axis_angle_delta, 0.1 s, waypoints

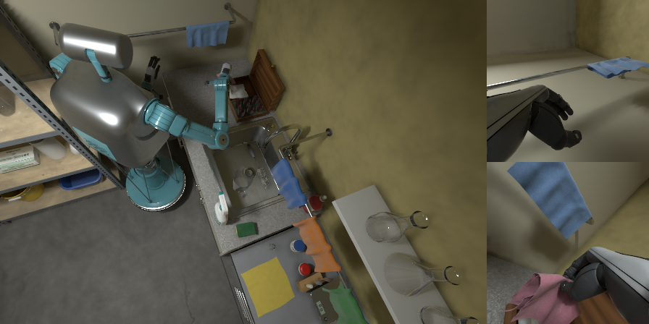R 578 -262 201, 50 12 -85, 83 21 52, 0, tips 15 45 122, 20 58 126, 3 54 124. L 426 101 191, 97 21 -11, -11 -2 -99, 33, tips 15 -23 124, 21 -71 125, 4 -71 125. Base. Camera -368 -679 1278, 42 6 -91, 45 -88 15

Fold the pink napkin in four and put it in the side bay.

right position: 2.5 -2.2 -0.1; rotation: -0.01 -0.44 -0.90 9.2; thumb: 0.3 2.0 -1.0; index: 0.0 -1.9 -0.9; middle: 0.1 -0.7 -0.3
left position: 0.0 0.0 0.0; rotation: -0.97 0.16 -0.17 0.2; gripper: 3.2; thumb: 0.0 0.0 0.0; index: 0.0 0.0 0.0; middle: 0.0 0.0 0.0
base: 0.0 0.0 0.0
